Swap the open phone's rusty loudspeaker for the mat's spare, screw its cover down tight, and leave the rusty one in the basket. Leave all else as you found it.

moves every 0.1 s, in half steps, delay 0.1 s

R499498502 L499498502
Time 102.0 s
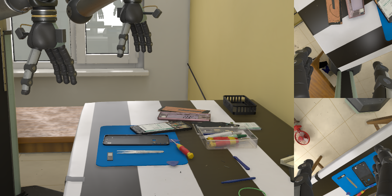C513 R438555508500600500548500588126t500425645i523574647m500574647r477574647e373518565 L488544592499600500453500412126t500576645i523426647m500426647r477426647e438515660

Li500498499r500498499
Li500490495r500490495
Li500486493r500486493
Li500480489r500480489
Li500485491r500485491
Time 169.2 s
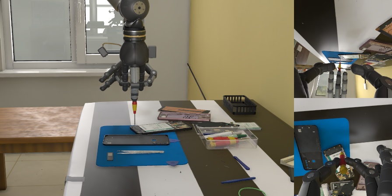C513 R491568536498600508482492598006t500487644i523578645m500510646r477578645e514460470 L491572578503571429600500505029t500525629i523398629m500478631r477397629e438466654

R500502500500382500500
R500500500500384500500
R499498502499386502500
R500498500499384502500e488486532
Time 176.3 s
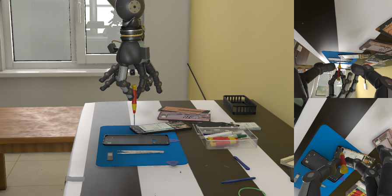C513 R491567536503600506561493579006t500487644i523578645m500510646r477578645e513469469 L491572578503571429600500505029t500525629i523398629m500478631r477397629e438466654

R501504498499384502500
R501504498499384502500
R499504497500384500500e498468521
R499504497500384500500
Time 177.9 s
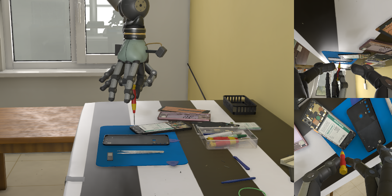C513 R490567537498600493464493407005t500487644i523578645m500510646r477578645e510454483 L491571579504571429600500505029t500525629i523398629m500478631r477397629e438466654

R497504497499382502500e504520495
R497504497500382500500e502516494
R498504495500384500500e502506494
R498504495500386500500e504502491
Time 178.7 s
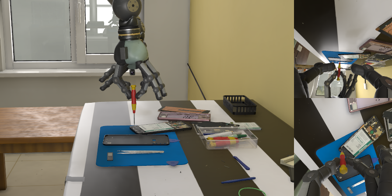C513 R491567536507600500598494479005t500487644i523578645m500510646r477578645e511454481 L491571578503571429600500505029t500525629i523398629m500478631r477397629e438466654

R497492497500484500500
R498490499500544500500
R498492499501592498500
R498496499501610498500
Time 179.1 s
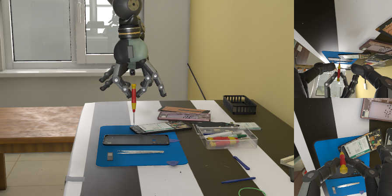C513 R491566536506600501600494494006t500487644i523578645m500510646r477578645e511452480 L491571579503571429600500505029t500525629i523398629m500478631r477397629e438466654

R497498501501616498500
R498498499501616498500e499526502
R498498499501614498500
R497498501501614498500e499520502
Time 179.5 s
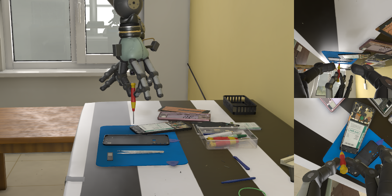C513 R490566536505600495561493421006t500487644i523578645m500510646r477578645e511458480 L491571578504571429600500505029t500525629i523398629m500478631r477397629e438466654

R498498499500614500500e499506502
R500498500501614498500e500502500
R501498498501616498500e502504494
R501500498501614498500e504512486
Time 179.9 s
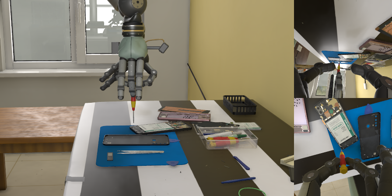C513 R491565537500600493480493402006t500487644i523578645m500510646r477578645e511461480 L491571579504571429600500505029t500525629i523398629m500478631r477397629e438466654

R501498498501614498500e504506485
R499498497503616499500e506510481
R499498497503616499500e506508481
R499498497500614500500e505510478
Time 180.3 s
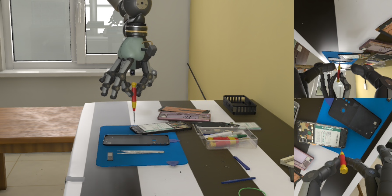C513 R491565537495600496412493452006t500487644i523578645m500510646r477578645e512463476 L491571578503571429600500505029t500525629i523398629m500478631r477397629e438466654

R499500497500614500500
R499500497500614500500e504514480
R500498496501616498500e505502478
R500498496501616498500
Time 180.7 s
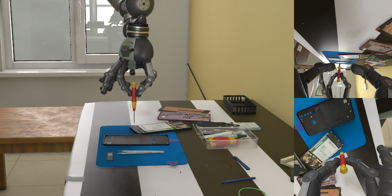C513 R491566537493600501407493535006t500487644i523578645m500510646r477578645e513466471 L491572578503571429600500505029t500525629i523398629m500478631r477397629e438466654

R496498498501614498500
R497498497500612500500e501512487
R497498497500612500500t500520490m500472484e501496498
R497498497501610498500
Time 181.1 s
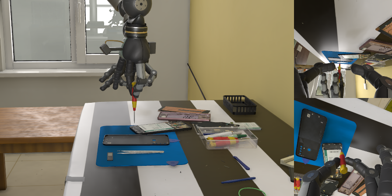C513 R491565537496600506466493594006t500487644i523578645m500510646r477578645e514469467 L491571578504571429600500505029t500525629i523398629m500478631r477397629e438466654

R498498499501610498500e499502502
R497500497501610498500e499500508
R497498497501612498500
R497500497500578500500
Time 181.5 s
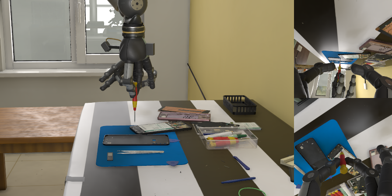C513 R491565536503600506555493583006t500487644i523578645m500510646r477578645e513471468 L491572578503571429600500505029t500525629i523398629m500478631r477397629e438466654

R499498497500532500500
R498498499
hold
Re501494503
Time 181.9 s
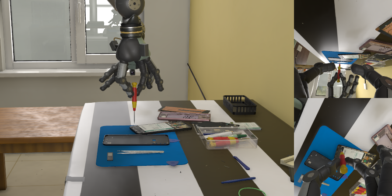C513 R491565536504600505574494567006t500487644i523578645m500510646r477578645e513472468 L491571578504571429600500505029t500525629i523398629m500478631r477397629e438466654

R498504499
R498508499e500492504
R498510499e501484509
R499508497e501484509
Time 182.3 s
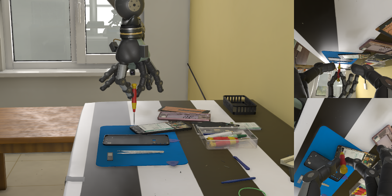C513 R491566536504600505573494568006t500487644i523578645m500510646r477578645e513471469 L491571579504571429600500505029t500525629i523398629m500478631r477397629e438466654

R496504498e500492504
R497504497
hold
hold
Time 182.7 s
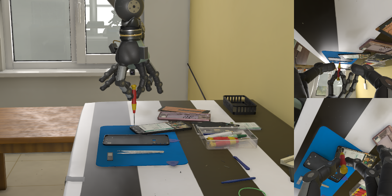C513 R491567537504600505573493568005t500487644i523578645m500510646r477578645e513468470 L491571578504571429600500505029t500525629i523398629m500478631r477397629e438466654

R499504497500456500500
R501504498500412500500
R502504496499396502500e503474497
R500504496499394502500
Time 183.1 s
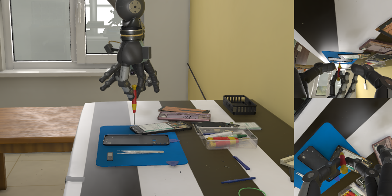C513 R491567537502600507549493587005t500487644i523578645m500511646r477578645e513467469 L491571578504571429600500505029t500525629i523398629m500478631r477397629e438466654

R499504497500392500500e501466509
R499504497500392500500
R499504497499392502500
R498504499499394502500e493470527
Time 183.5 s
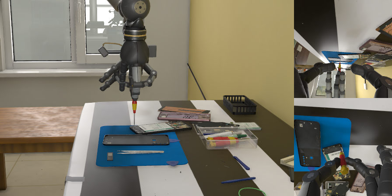C513 R491567537497600506472493596005t500488644i523578645m500511646r477578645e514459471 L491572578503571429600500505029t500525629i523398629m500478631r477397629e438466654

R499504497500394500500
R499504497500398500500
R499504497499436502500
R499502497
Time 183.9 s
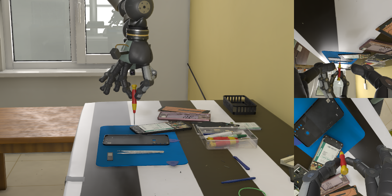C513 R491567537493600503413493549005t500488644i523578645m500511646r477578645e512452476 L491572578503571429600500505029t500525629i523398629m500478631r477397629e439466654

R499494497500496500500
R497486497
R499482497
R498482499
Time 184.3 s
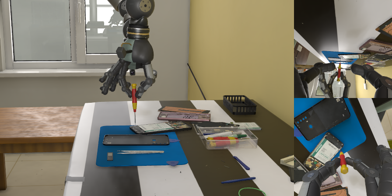C513 R491566537493600502408493539005t500488644i523578645m500511646r477578645e512451477 L491572578503571429600500505029t500525629i523398629m500478631r477397629e438466654

R496488498
hold
R499498497
hold
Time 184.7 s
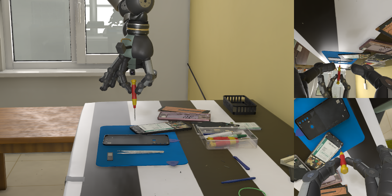C513 R491564537493600502408493539005t500488644i523578645m500511646r477578645e512449477 L491571578504571429600500505029t500525629i523398629m500478631r477397629e438466654

R499500497500498500500
R499502497500488500500
R499502497499478502500e495492511
R499502497499472502500
R499504497501472503500
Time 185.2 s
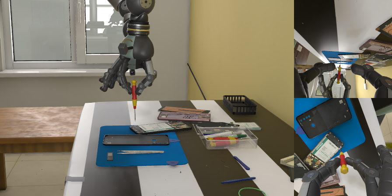C513 R491564537492600501405492531005t500488644i523578645m500511646r477578645e511448478 L491572578503571429600500505029t500525629i523398629m500478631r477397629e438466654

R500504496501472503500
R500504496501474503500
R499502497500484500500
hold
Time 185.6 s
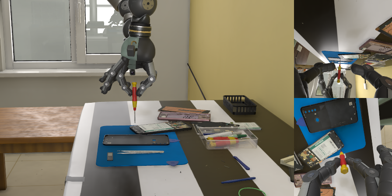C513 R491565536490600499401490511005t500488644i523578645m500511646r477578645e511447479 L491571578504571429600500505029t500525629i523398629m500478631r477397629e438466654

hold
R497502497
R497506497e504514495
R497510497e504524495
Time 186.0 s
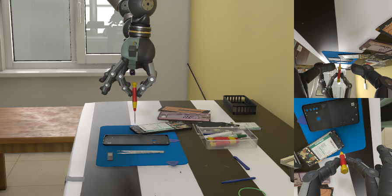C513 R491566536491600499401491509005t500488644i523578645m500511646r477578645e511447479 L491571579504571429600500505029t500525629i523398629m500478631r477397629e438466654

R496508498e505522493
R496504498
hold
hold
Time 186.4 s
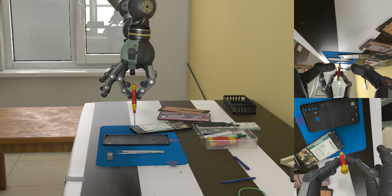C513 R491567536491600499401491509005t500488644i523578645m500511646r477578645e511451478 L491571578503571429600500505029t500525629i523398629m500478631r477397629e438466654

R499496497
R499492497
R498492499
hold
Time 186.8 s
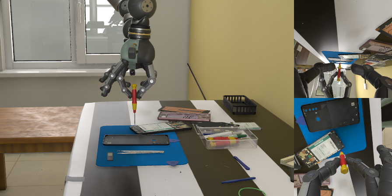C513 R491566536491600499401491509005t500488644i523578645m500511646r477578645e511451478 L491572578503571429600500505029t500525629i523398629m500478631r477397629e438466654

hold
hold
R496502498
R496504498
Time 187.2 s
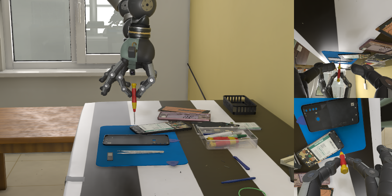C513 R491566536491600499401491509005t500488644i523578645m500511646r477578645e511450478 L491571578504571429600500505029t500525629i523398629m500478631r477397629e438466654

R498506499
R498506499
hold
hold
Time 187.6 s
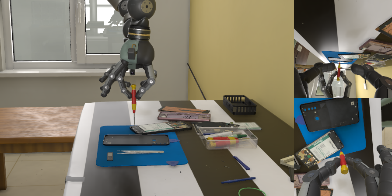C513 R491567536491600499401491509005t500488644i523578645m500511646r477578645e511451478 L491571578504571429600500505029t500525629i523398629m500478631r477397629e438466654

R499504497
hold
R497502497500506500500
R498502495500542500500
R498504495500582500500
R498504495502600501500
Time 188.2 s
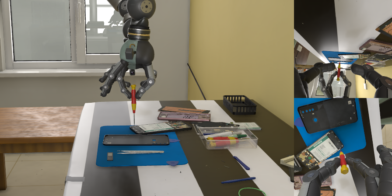C513 R491567536491600500403491522005t500488644i523578645m500511646r477578645e512453477 L491572579504571429600500505029t500525629i523398629m500478631r477397629e438466654

R497504497501604498500e508534466
R497504497501606498500
R496504498500606500500
R497504497500608500500e502536481
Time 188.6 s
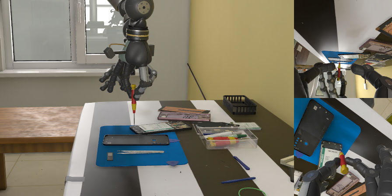C513 R491567536494600507444491582005t500488644i523578645m500511646r477578645e514460469 L491571578504571429600500505029t500525629i523398629m500478631r477397629e438466654

R497504497500606500500
R497504497501604498500
R497504497501604498500
R497504497500606500500e495528507
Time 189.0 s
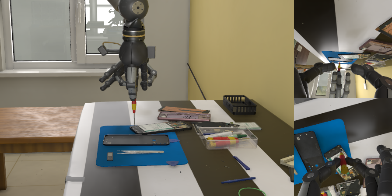C513 R491567536501600509528491595005t500488644i523578645m500511646r477578645e514469466 L491571578504571429600500505029t500525629i523398629m500478631r477397629e438466654

R499504497500600500500e496512515
R499504497501564498500
R499504497500516500500
R497504497500456500500e502484501
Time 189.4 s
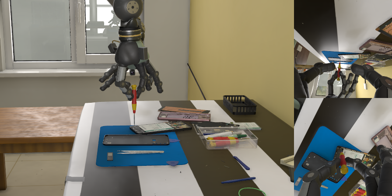C513 R491567536506600508575491566005t500488644i523578645m500511646r477578645e513471468 L491571579504571429600500505029t500525629i523398629m500478631r477397629e438466654

R500504496500410500500
R500504496499390502500
R500504496499386502500
R502504496500386500500t500518491m500471484e501470509
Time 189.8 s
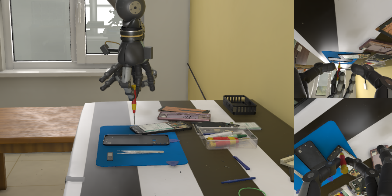C513 R490567536500600510520491598005t500488644i523578645m500511646r477578645e514465467 L491571578504571429600500505029t500525629i523398629m500478631r477397629e438466654

R501504498500386500500
R501504498499386502500e496464529
R499504497499386502500
R499504497500384500500
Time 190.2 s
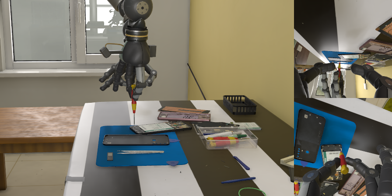C513 R491567536493600507449490585005t500488644i523578645m500511646r477578645e514459470 L491571578503571429600500505029t500525629i523398629m500478631r477397629e438466654

R499504497500384500500
R501504498500386500500
R501504498500386500500e485486539
R499504497497384501500e488506534
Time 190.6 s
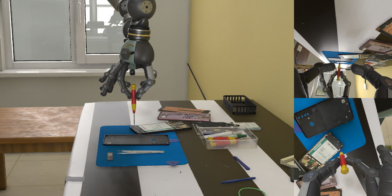C513 R491567536491600499401491507005t500488644i523578645m500511646r477578645e511451479 L491571578503571429600500505029t500525629i523398629m500478631r477397629e438466654

R497502497497386501500e491514527
R496504498500386500500e493516521
R499504497500384500500e495514517
R499504497500386500500e494520515
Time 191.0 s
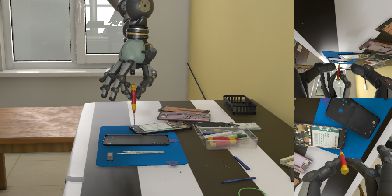C513 R490567536494600493423491437005t500488644i523578645m500511646r477578645e510452483 L491571579504571429600500505029t500525629i523398629m500478631r477397629e438466654

R496504498499384502500e498518510
R496504498500384500500e495510511
R496504498500384500500e500508504
R497504497500386500500e502520494
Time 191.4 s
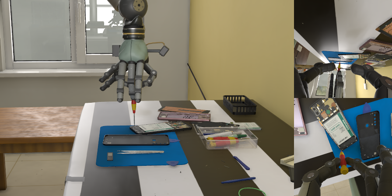C513 R491567536501600491497491400005t500488644i523578645m500511646r477578645e509454485 L491571578503571429600500505029t500525629i523398629m500478631r477397629e438466654

R497504497500392500500
R497504497500432500500
R497502497500476500500
R499494497
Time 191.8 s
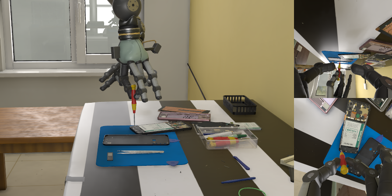C513 R490567536507600494562491422005t500488644i523578645m500511646r477578645e509454485 L491571578504571429600500505029t500525629i523398629m500478631r477397629e438466654

R499484497
R499480497
R499482497
R498490499
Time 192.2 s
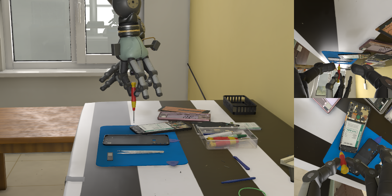C513 R491564536507600494564491423005t500488644i523578645m500511646r477578645e509452484 L491571578503571429600500505029t500525629i523398629m500478631r477397629e438466654

hold
R498498499
hold
R499498497500506500500m500470483
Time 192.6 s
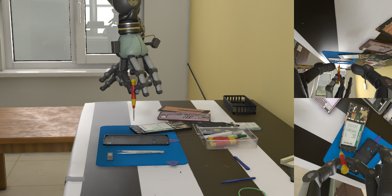C513 R490564536507600494564491423005t500488644i523578645m500511646r477578645e509452484 L491571579504571429600500505029t500525629i523398629m500478631r477397629e438466654

R498500499500542500500
R498502499500582500500
R498502499498602499500
R498502499498604499500
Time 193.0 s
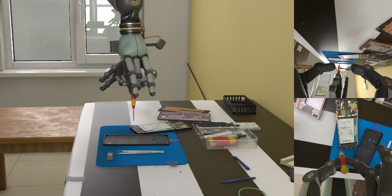C513 R491564536504600491527491404005t500488644i523578645m500511646r477578645e510455483 L491571579504571429600500505029t500525629i523398629m500478631r477397629e438466654

R498500499500604500500e503512493
R501500498501606498500e503498493
R501500498500604500500e507504490
R498502499500604500500
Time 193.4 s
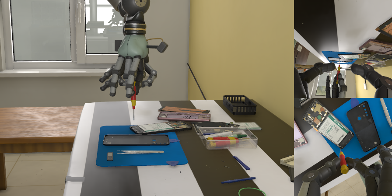C513 R491564537496599491451490413005t500488644i523578645m500511646r477578645e511458481 L491571578504571429600500505029t500525629i523398629m500478631r477397629e438466654

R501502498500606500500e508510477
R502502496502606501500e510510472
R502502496502604501500
R497502497500596500500
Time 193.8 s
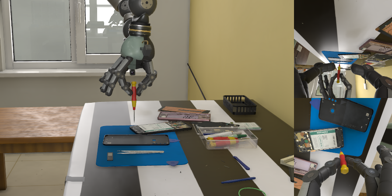C513 R491565537489599497404489474005t500488644i523578645m500511646r477578645e512461475 L491572579503571429600500505029t500525629i523398629m500478631r477397629e438466654

R499500497500560500500
R498500499500522500500
R498498499
hold
